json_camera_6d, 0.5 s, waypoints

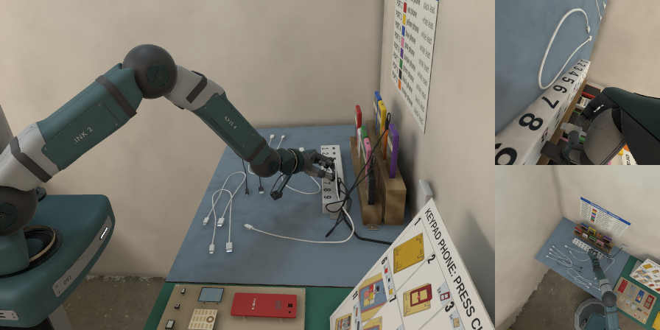R 246 20 1072, 93 35 6, 14 -50 85, 3, tips 19 33 107, 18 58 109, 6 45 63. Base. Camera 606, -11 -88 -46
{"arm": {"position": [0.246, 0.020, 1.072], "rotation": [-0.329, 0.789, 0.519, 0.140, -0.503, 0.853], "gripper": 0.003, "thumb": [0.019, 0.033, 0.107], "index": [0.018, 0.058, 0.109], "middle": [0.006, 0.045, 0.063]}, "base": [0.000, 0.000, 0.000]}

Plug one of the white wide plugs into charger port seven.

{"arm": {"position": [0.248, 0.029, 1.077], "rotation": [-0.327, 0.810, 0.487, 0.132, -0.472, 0.872], "gripper": 0.000, "thumb": [0.020, 0.052, 0.096], "index": [0.022, 0.039, 0.096], "middle": [0.006, 0.045, 0.063]}, "base": [0.000, 0.000, 0.000]}
